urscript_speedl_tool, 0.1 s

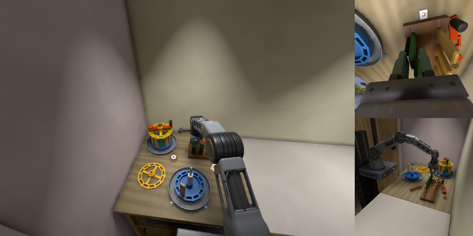R 114 642 591, 0 100 0, 11 0 99, 25. Base. Camera 769, 0 59 81, 100 0 0

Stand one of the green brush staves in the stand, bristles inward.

speedl(in_tool([0.000, -0.001, 0.006, 0.00, 0.00, 0.00]), a=5)
rq_move(252)
set_base([0.000, 0.000, 0.00])
